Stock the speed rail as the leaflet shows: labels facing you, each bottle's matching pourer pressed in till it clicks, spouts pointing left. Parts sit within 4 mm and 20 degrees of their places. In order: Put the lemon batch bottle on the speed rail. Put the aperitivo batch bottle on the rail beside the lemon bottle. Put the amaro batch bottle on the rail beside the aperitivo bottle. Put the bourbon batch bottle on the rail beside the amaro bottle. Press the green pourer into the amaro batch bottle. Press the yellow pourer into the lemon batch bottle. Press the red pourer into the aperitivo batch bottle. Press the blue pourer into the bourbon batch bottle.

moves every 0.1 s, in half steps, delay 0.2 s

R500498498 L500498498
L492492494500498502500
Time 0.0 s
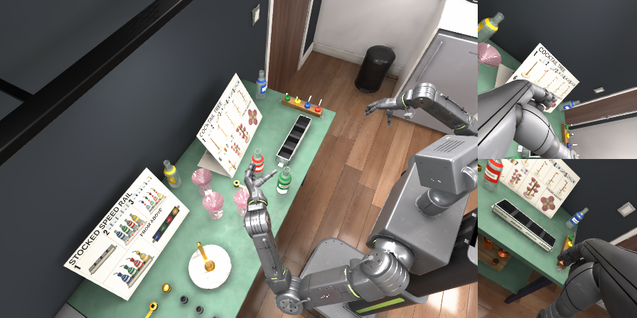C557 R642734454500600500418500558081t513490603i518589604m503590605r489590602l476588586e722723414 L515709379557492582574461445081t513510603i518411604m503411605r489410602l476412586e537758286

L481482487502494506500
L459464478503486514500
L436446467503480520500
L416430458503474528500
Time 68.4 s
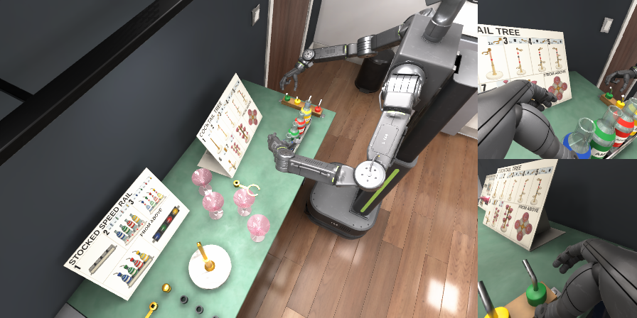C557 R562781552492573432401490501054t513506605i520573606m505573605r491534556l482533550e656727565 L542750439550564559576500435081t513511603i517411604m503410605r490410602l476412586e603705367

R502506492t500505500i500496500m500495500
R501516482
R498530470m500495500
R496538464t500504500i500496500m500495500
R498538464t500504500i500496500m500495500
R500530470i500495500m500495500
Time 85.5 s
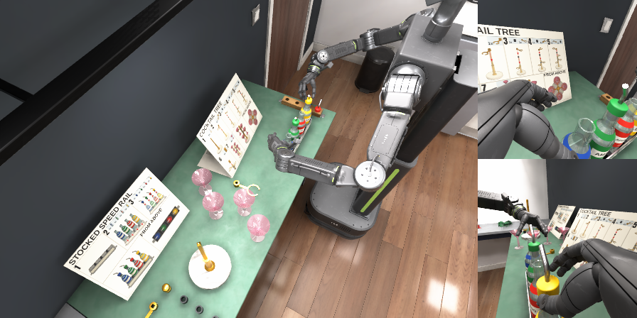C557 R577746503512568427409478464044t515512604i521568606m506569606r492535549l482533545e661721574 L542750439550564559576500435081t513511603i517411604m503410605r490410602l476412586e602705367

R536394584505542476500m499501500r500499504l500500501
R538394580501546474500l500500501
R536402572499546474500t499500500r500500504
R529420556497538480500m500499500r500500502l501500501
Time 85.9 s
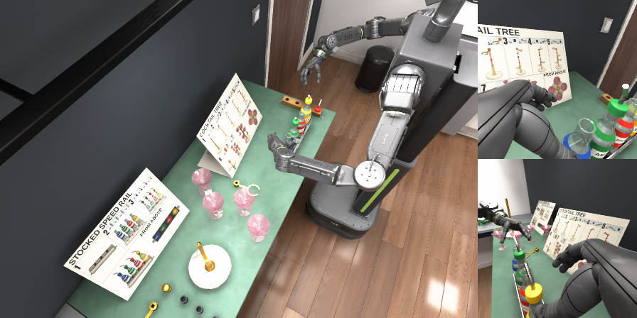C557 R581731516505569428402490483055t513506604i520573605m505573605r492533554l482533547e669710585 L542750439550564559576500435081t513511603i517411604m503410605r490410602l476412586e602705367

R520440541497530486500l501500501e531454528
R513464525499518490500l500500501
Rl500500501
Rl500500502
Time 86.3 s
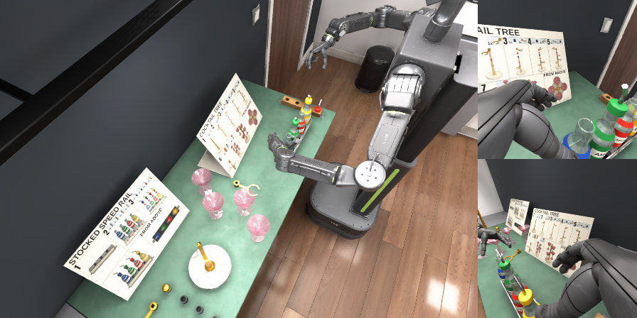C557 R585720524498569427400498501054t513506604i520573605m505573605r492533555l482533548e674703590 L542750439550564559576500435081t513511603i517411604m503410605r490410602l476412586e602705367

hold
hold
B500501501
B500506508
B500515520
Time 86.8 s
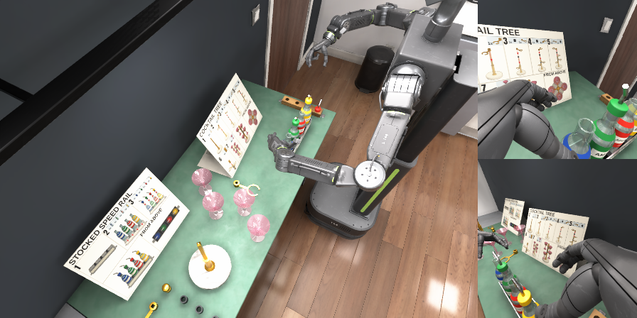C557 R585719525498568427400500503054t513506604i520573605m505573605r492533556l482533550e675701591 L542750439550564559576500435081t513511603i517411604m503410605r490410602l476412586e602705367

B500526535
B499536549
B499544560
B498550568
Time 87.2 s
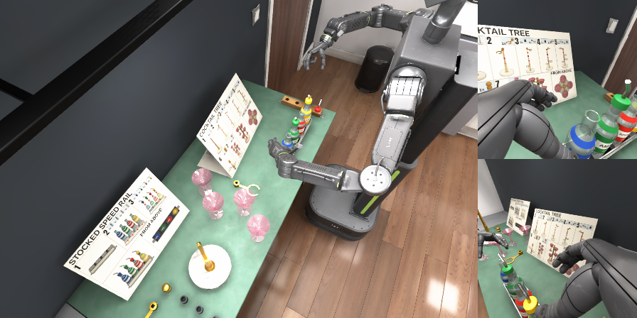C557 R578719513503568427400500496054t513506604i520573605m505573605r492533556l482533550e659701582 L541750424545564562581500441081t513511603i517411604m503410605r490410602l476412586e607705352

B498554573
B498555575
B498553574
B498550569
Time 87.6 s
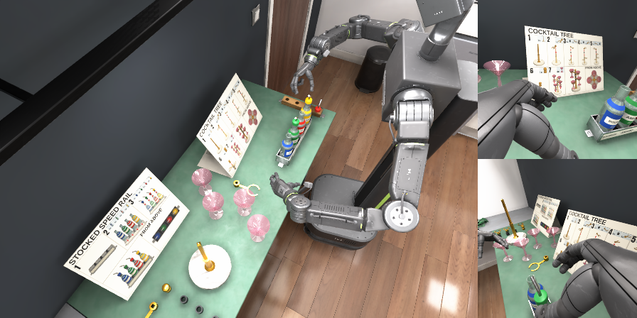C557 R561719471518568429403500476054t513506604i520573605m505573605r492533556l482533550e626701556 L543750377532564570591500459081t513511603i517411604m503410605r490410602l476412586e624705321

B498544561
B499536550
B499527537
B500517522
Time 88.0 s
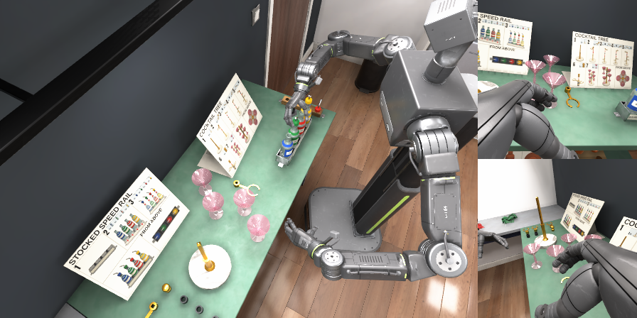C557 R554719434530569434409501459054t513506604i520573605m505573605r492533556l482533550e606701535 L553750339519564575597500475081t513511603i517411604m503410605r490410602l476412586e639705301

hold
hold
R502500508498500500500
hold
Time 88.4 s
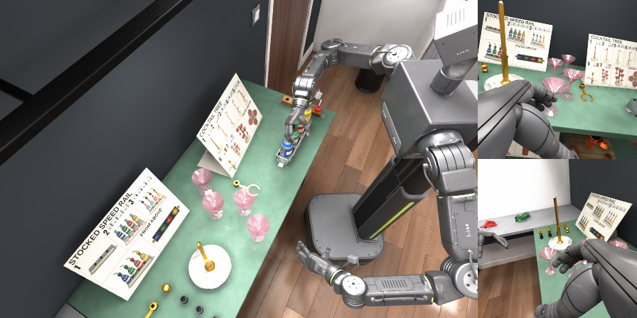C557 R553719419535569436412500453054t513506604i520573605m505573605r492533556l482533550e598701523 L559750323513564576598500483081t513511603i517411604m503410605r490410602l476412586e647705292

hold
hold
hold
hold
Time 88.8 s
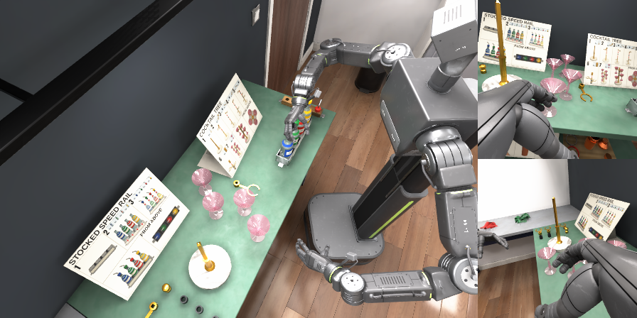C557 R553719420535568436412500453054t513506604i520573605m505573605r492533556l482533550e598701523 L559750324513564576598500483081t513511603i517411604m503410605r490410602l476412586e647705292

hold
R511516511500510500500
R521536519502522502500
R538566534504540502500
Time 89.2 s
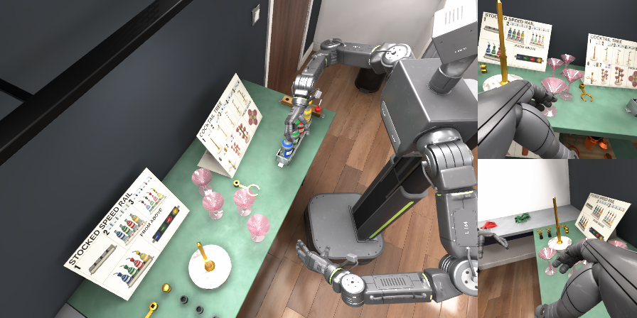C557 R553719420535568436412500453054t513506604i520573605m505573605r492533556l482533550e598701523 L559750324513564576598500483081t513511603i517411604m503410605r490410602l476412586e647705292

R554590547506554504500
R567608562506568504500
R574616570504576504500
R576616576504582504500
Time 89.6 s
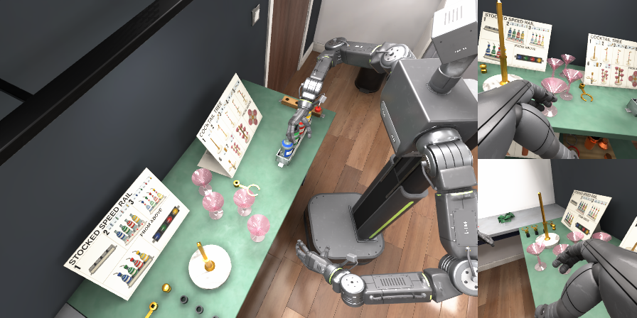C557 R558730425519570431404500473054t513506604i520573605m505573605r492533556l482533550e611705528 L559750324514564576598500482081t513511603i517411604m503410605r490410602l476412586e647705292

R578614582506586504500
R579606590506590504500
R579600600506594504500
R578590610504596504500
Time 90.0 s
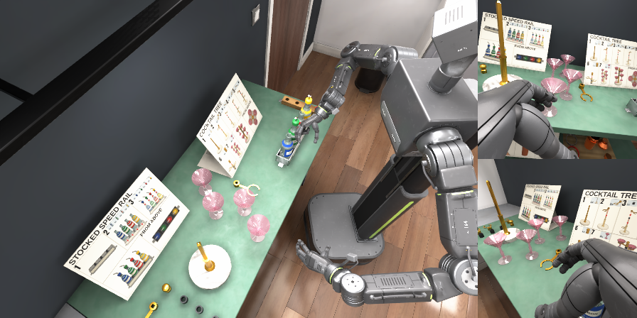C557 R567747435491572431401499511054t513506604i520573605m505573605r492533556l482533550e630713530 L559750324513564576598500483081t513511603i517411604m503410605r490410602l476412586e647705292

R578582616504596504500
R578572622506596504500e637510447
R575562626506596504500e636508433
R571552632506596502500e641508409
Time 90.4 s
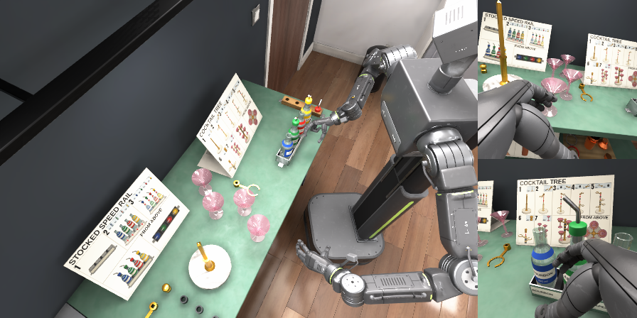C557 R580763454454572448423497563054t513506604i520573605m505572605r492533556l482533550e662718522 L559750324513564576598500483081t513511603i517411604m503410605r490410602l476412586e647705292

R569544636506598502500e651510376
R569538640506598498500e640510351
R569536642508598496500e617514330
R569534644506598494500e583522324
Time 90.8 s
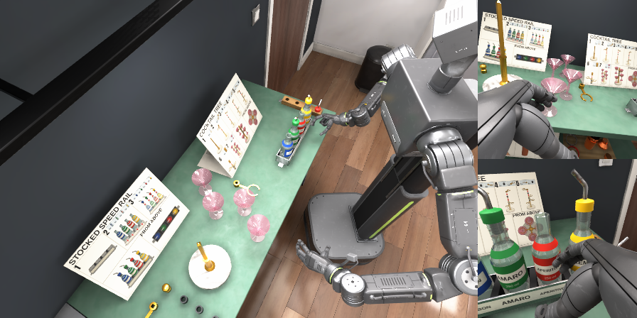C557 R590771475434572479464494593054t513506604i520573605m505572605r492533556l482533550e684719506 L559750324513564576598500483081t513511603i517411604m503410605r490410602l476412586e647705292

R567532642506596492500e542532350
R561532635505592490500e506540384
R552530625503582490500e479548399
R537528600501566490500e468546422
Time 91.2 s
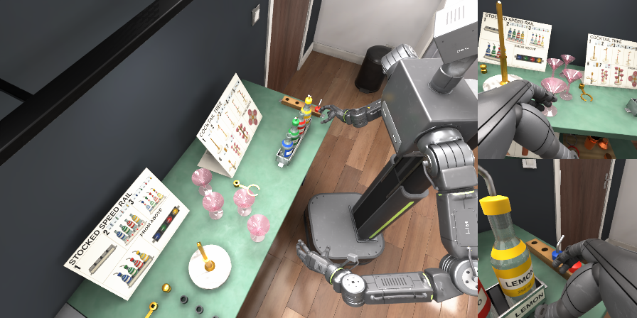C557 R600776499434573516515492599054t513506604i520573605m505572605r492533556l482533550e694723483 L559750324513564576598500483081t513511603i517411604m503410605r490410602l476412586e647705292

R524526573498548492500
R514520543498530494500
hold
hold
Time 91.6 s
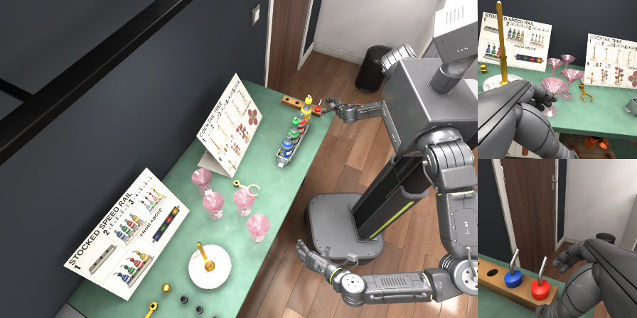C557 R606780515446576538547490588054t513506604i520573605m505572605r492533556l482533550e690729474 L559750324513564576598500483081t513511603i517411604m503410605r490410602l476412586e647705292

hold
R500502502
hold
R496506504t500506500i499495500m500495500
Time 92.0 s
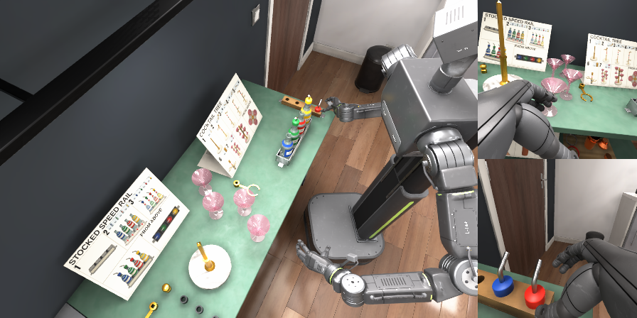C557 R606781517449576540551489585054t513506604i520573605m505572605r492533556l482533550e689730473 L559750324513564576598500483081t513511603i517411604m503410605r490410602l476412586e647705292

R492514508
R483526513m500495500
R475538519t500505500i500495500m500495500
R473540521t500504500i500495500m500495500
R475536519t500504500i500495500m500495500
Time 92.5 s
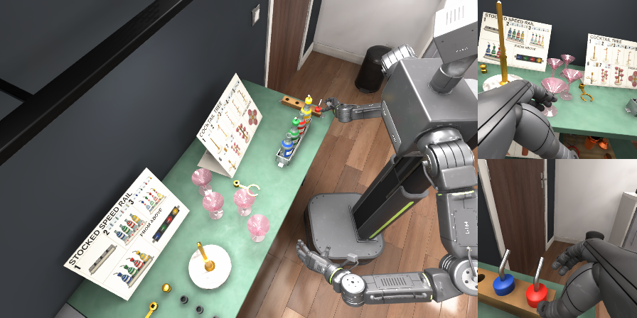C557 R605783518449576540551489585044t513511604i520568605m505567606r492533556l482533550e686732473 L559750324513564576598500483081t513511603i517411604m503410605r490410602l476412586e647705292

R483526515t500504500i500495500m500495500
Rt500504500i500494500m500495500
Ri500495500m500494500
R500502502t500504500i500494500m500495500
